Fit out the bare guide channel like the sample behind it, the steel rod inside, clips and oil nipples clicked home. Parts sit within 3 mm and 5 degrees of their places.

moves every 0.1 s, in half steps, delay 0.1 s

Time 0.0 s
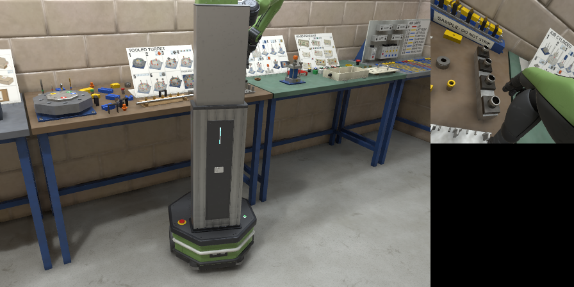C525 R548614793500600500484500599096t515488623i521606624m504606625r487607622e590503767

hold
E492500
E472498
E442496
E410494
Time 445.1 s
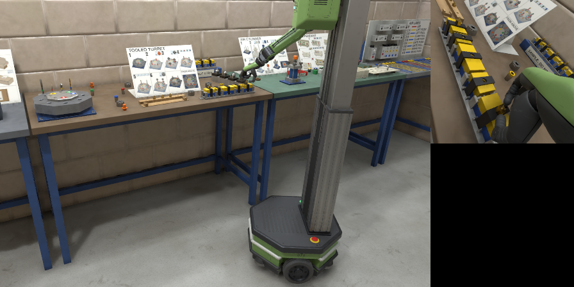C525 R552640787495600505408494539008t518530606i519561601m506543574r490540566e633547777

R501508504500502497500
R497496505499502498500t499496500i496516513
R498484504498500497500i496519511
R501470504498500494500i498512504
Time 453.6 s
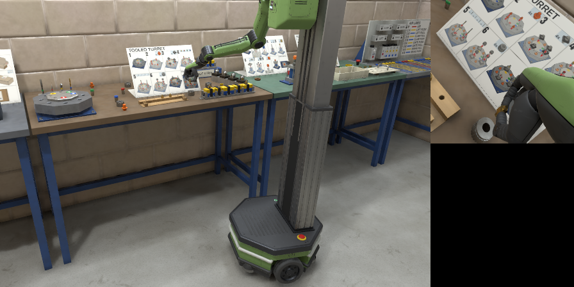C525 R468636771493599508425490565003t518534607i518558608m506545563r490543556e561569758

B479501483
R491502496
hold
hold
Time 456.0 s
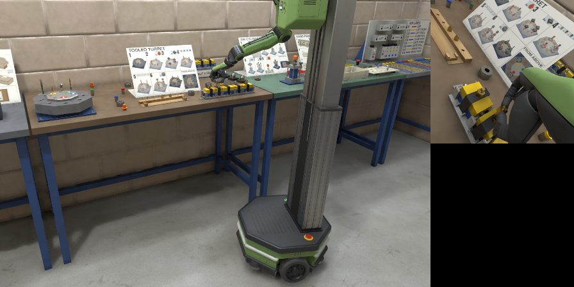C525 R504636764494600502414494550003t518534607i518558608m506545563r490543556e595562768

R503502501501502497500
R507504501
R506506499501502497500
R504506500
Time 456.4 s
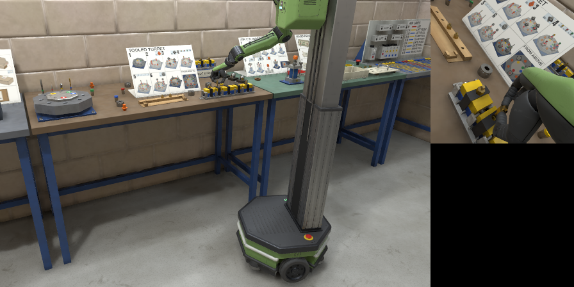C525 R505637764495600503414495551003t518534607i518558608m506545563r490543556e595562768

R500508500
R500508500
R500508500498500501500
R500508500
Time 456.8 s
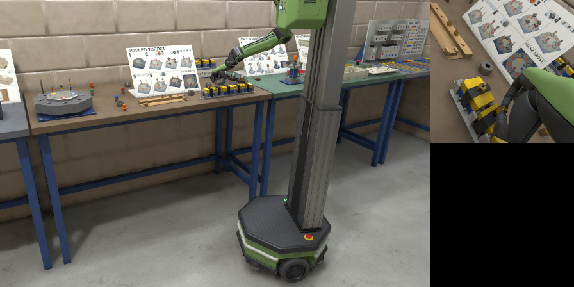C525 R505639764496600502414495551003t518534607i518558608m506545563r490543556e595563767

R500510500
R500510500
R500510500
R500510500500500500500
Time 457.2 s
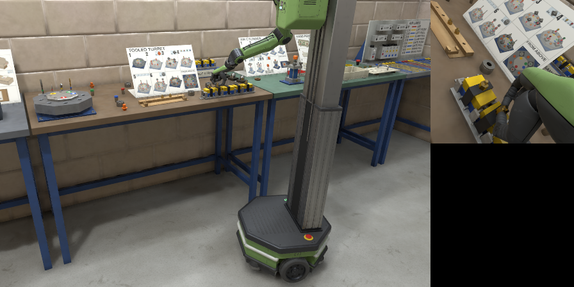C525 R505641764496600502414496551003t518534607i518558608m506545563r490543556e595564766

hold
hold
R500502500t500513492i503487492
Rt500505498i501495498
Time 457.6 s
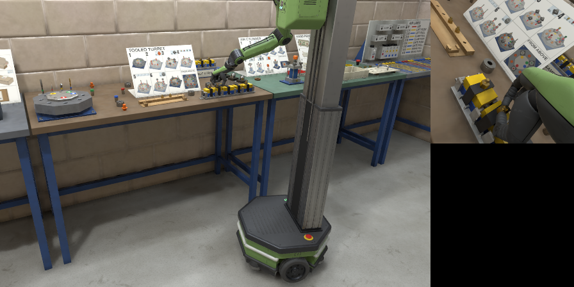C525 R505642764496600501414496551003t518534607i518558608m506545563r490543556e595565765

Rt500499500i500501500
Rt500498500i500502500
Rt500496501i499504500
Rt500495501i499504500
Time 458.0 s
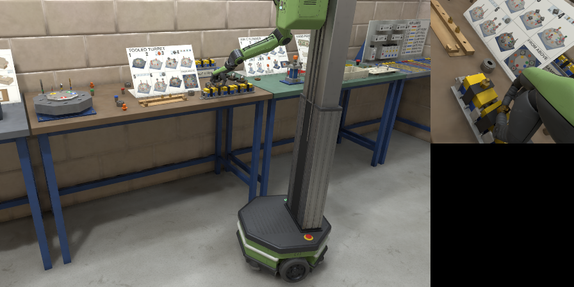C525 R505642764496600501414496551005t518532606i518560608m506545563r490543556e595565765

Rt500497500i499504500m500499505r500498504
Ri500503500m500500506r500499505
R499498498m500500506r500500506
R499490498500504500500m500499505r500499506
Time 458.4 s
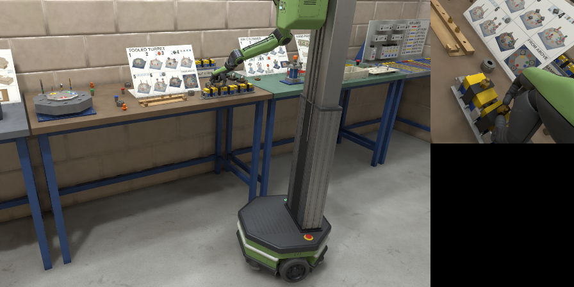C525 R505642764496600501414496551011t518529607i518565608m506545568r490542560e595565765

R501480497500506500500t500501500i500499500m500499504
R505478497i500499500m500499503r500499503
R511480494500498500500m500500502
R517486493500494500500
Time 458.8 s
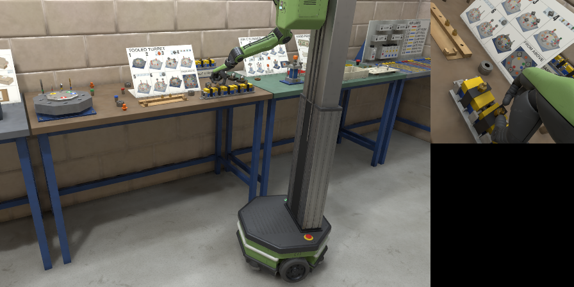C525 R506638764496600501416496554010t518529607i518565608m506544573r490540565e596564766

R517492493500492500500
R511498494500494500500
R505504497
R500510500500496500500
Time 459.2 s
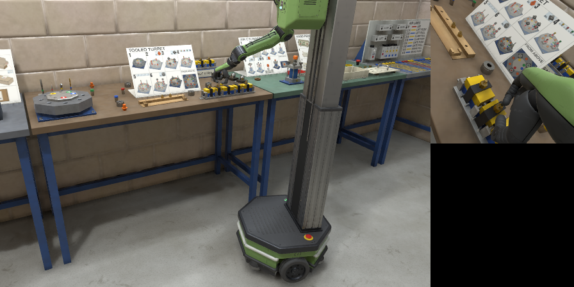C525 R508637763496600501413496550010t518529607i518564608m506544574r490540566e598560769

R500514500500496500500
R502518499500496500500
R502522499501496497500
R503526501501496497500i499502503
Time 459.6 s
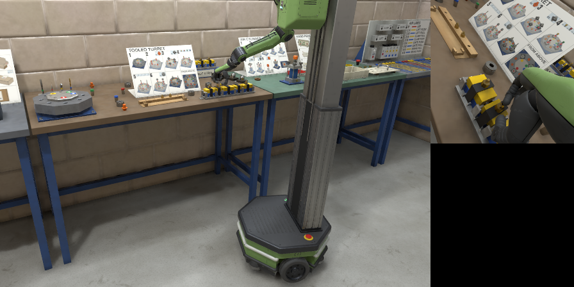C525 R508638762495600501412495547009t518529607i518563605m506544574r490540566e598561768

R504530503i499503505
R505530502
R506530499500498496500
R506530499i498503508
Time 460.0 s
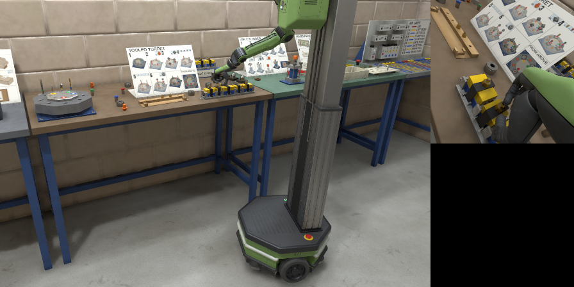C525 R508639763494600501411494545008t518530607i519562602m506544574r490540566e598562768

Ri498504509
Ri498504510
Ri498505511
R506528499
R502516499501500497500
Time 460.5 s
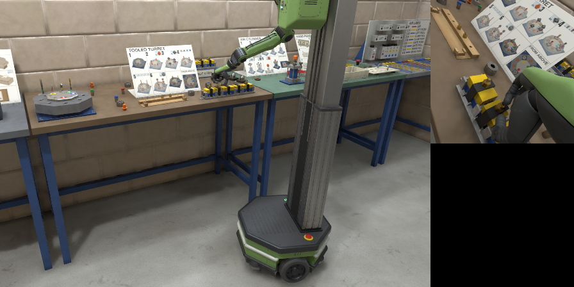C525 R508639763494600501411494544008t518530607i519562602m506544574r490540566e598561768

R496504500499500498500t500496500i497512512
R496486500502500499500i497514510
R497468499502500499500i497515508
R500456500i499504500
